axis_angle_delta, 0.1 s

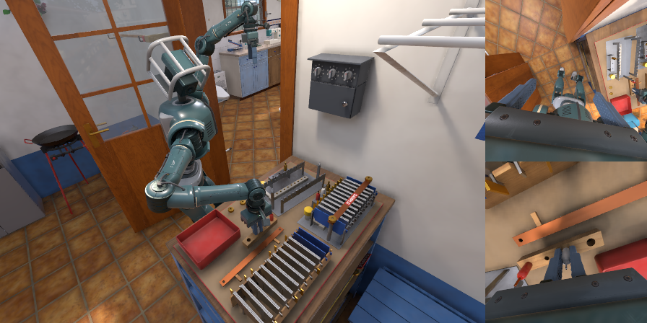R 268 -509 950, 0 0 -100, -90 -44 1, 15. L 396 131 1448, 0 0 -100, 0 -100 0, 110. Base. Camera 193 -1086 1683, 7 82 -57, 99 -14 -9

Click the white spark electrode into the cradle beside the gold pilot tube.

right position: 0.0 0.0 1.7; gripper: 0.0
left position: 0.0 0.0 0.0
base: 0.0 0.0 0.0
